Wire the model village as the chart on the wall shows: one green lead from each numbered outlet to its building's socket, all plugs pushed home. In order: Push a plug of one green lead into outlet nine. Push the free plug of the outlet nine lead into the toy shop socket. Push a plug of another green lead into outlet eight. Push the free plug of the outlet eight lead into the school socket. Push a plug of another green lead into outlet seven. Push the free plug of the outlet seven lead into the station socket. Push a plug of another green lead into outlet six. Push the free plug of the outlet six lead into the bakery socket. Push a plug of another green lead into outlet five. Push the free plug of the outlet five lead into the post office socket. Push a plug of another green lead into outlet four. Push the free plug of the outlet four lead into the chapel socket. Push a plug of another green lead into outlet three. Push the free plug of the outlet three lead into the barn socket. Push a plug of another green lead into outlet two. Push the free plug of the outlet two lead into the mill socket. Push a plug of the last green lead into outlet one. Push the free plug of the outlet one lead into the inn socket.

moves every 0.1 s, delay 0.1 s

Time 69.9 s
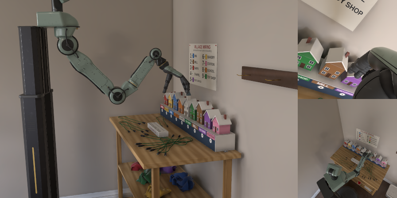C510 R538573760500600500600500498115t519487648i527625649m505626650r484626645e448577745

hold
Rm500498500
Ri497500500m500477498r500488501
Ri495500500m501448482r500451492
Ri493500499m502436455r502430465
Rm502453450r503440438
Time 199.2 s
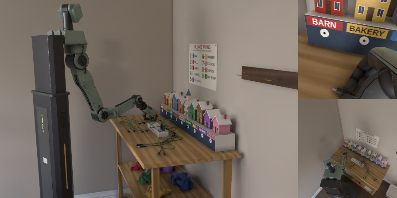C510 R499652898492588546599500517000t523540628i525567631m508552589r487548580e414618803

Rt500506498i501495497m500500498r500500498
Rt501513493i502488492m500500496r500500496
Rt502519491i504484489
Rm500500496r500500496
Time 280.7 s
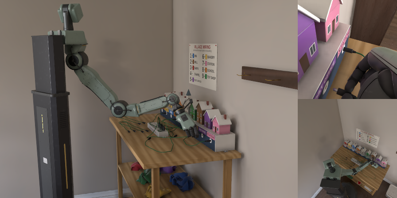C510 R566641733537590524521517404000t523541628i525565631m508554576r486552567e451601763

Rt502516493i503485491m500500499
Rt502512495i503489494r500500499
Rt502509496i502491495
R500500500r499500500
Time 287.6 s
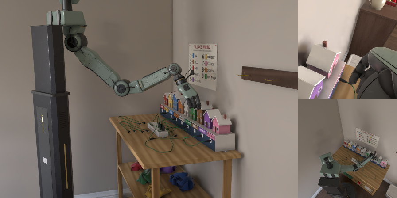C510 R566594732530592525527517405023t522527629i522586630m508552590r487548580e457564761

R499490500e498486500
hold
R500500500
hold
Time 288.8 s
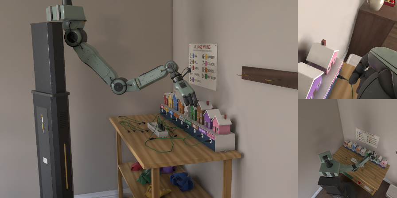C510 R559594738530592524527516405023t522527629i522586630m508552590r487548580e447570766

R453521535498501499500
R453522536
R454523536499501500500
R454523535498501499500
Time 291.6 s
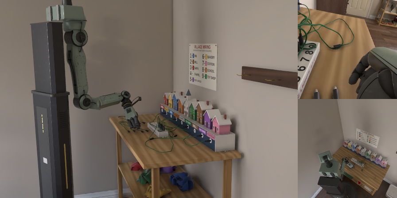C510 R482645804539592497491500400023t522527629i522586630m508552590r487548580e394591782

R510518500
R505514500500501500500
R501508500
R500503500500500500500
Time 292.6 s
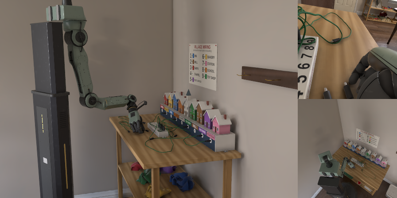C510 R485652804538592493483500402021t523528629i522584630m508552590r487548580e398590785

Rt499510500i501489500
Ri501495500
Rt499503500
Rt500500498i501493497m500500498r500500498
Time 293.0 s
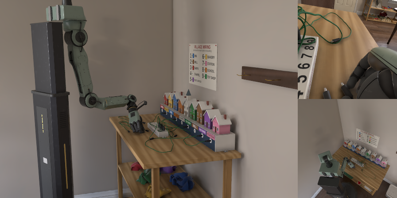C510 R485652804538592494483500401006t522539629i524575631m508552590r487548580e398590785

Rt501507495i502485493m500499496r500500496
Rt502514492i504480490
Rt501510495i502489495m500500496r500500496
R500500500t500507498i501492498m500500496r500500497
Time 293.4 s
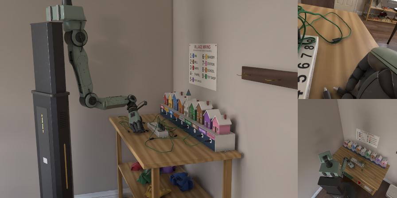C510 R485653804538592493483500402000t523541627i525566628m508551586r487548576e398590785

Rt500503499i501496499m500500496r500500497
Rt500499501i500499501m500500496r500501497
Rm500500496r500501497
Ri500499499m500501497r500501497
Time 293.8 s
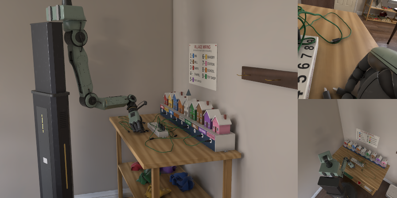C510 R485652804538592493483500402000t523540627i525566629m508552581r487549572e398590785

R500502500t500505498i501495497m500502499r500501499
Rt501511495i502490494r500501499
Rt502516492i503486491m500501499r500501499
Rm500501498r500501498
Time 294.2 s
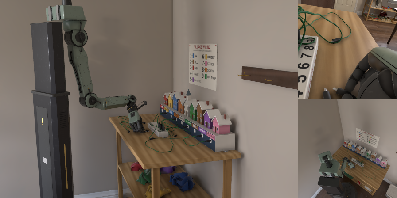C510 R485653804538592493483500402000t523541627i525566629m508553579r486550570e398590785

Rt502518492i504483491
Rm500500498
Rr500501499
Ri504483489
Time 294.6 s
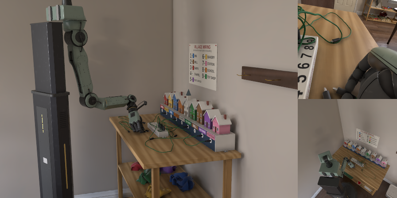C510 R485653804538592493483500402000t523541627i525565630m508554577r486551568e398590785

hold
hold
R500499500
R500494500
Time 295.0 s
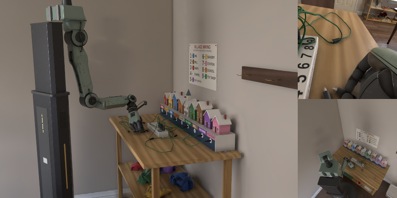C510 R485652804538592493483500401000t523542627i525565630m509554576r486552568e398590785

R501484501498498501500t502515493i504484490
R502474502495495503500t501511495i503488492m500501499r500500499
R504472504489489507500t501507497i502491494m500501498
R506474505484482511500t501509496i502489493m500500499
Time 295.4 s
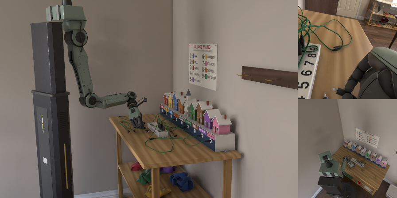C510 R486643804534593489492491401000t522542628i525565630m508555575r486552567e399590787

R507477507482479513500t502511495i503488492
R507480507481479513500t502513494i503486491m500500501
R507482508481479513500t502515493i504484489
R507484508481479513500t502517491i504483487
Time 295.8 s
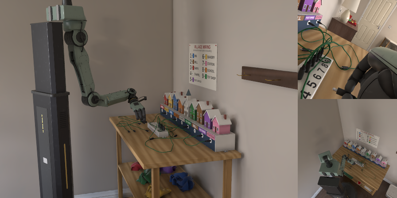C510 R488633807520594471528466410000t522541628i525565631m508554575r486552567e401589790

R508486509481479513500r500500501
R509488510481480512500
R510491512481479512500
R511494513482479513500
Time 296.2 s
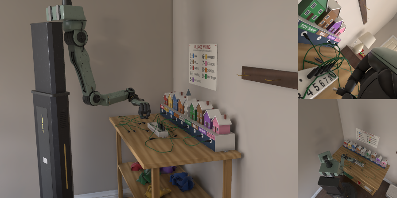C510 R492628810514585450561453437000t522541628i525565631m508554575r486552568e403588793

R512497514482479513500
R512499513482479513500
R512500513482479512500
R512501514482479512500
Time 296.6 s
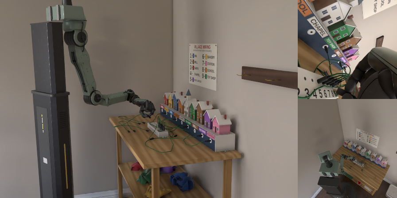C510 R498626815516572432586456474000t523541628i525565631m508555575r486552568e403588795

R512501515482479513500
R512501514482479513500
R513499514483479513500
R513499512483479513500
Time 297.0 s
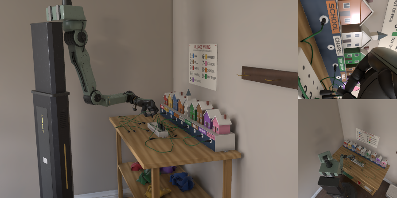C510 R504625821526555421595473513000t522541628i525565631m508555575r486552568e403587796

R515504502483479513500
R516510490484480512500
R514514481491488507500
R511517478498496502500
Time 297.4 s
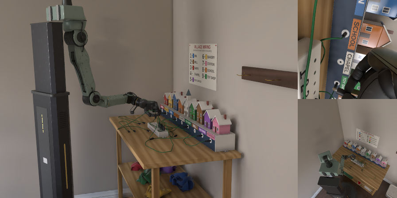C510 R511628818539542418591495541000t523541628i525565631m508555576r486552568e401589791

R507513484500499500500t502517492
R504507492
R501503497t502515493
Rt501510496i503487491m500500499r500500499
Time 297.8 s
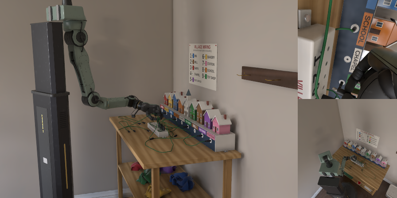C510 R513632814539542418591496542000t523541628i525565631m508555575r486552568e401589789

Rt501506498i502491493
hold
hold
Rm500500501
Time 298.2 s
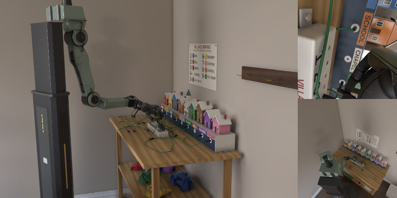C510 R513632814540542419591495542000t523541628i525565630m509554575r486552567e401589789

R500500500499500500500
R501504500495500501500
R501507501492500502500
R501508501494500501500
